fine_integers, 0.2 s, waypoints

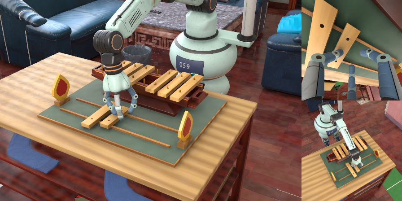R 666 35 54, 0 17 -99, -2 98 17, 48, tips 0 -33 147, 28 16 146, -28 16 147. Base. Camera 1544 682 711, -75 -45 -49, -52 85 1
66616,3471,5429,343,-31290,-2720,4813,0,-3257,14675,2752,1570,14643,-2757,1612,14696,0,0,0

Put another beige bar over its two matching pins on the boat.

66467,2612,6356,342,-31351,-1521,5384,0,-3439,14675,3052,1770,14643,-3057,1812,14696,61,19,-4
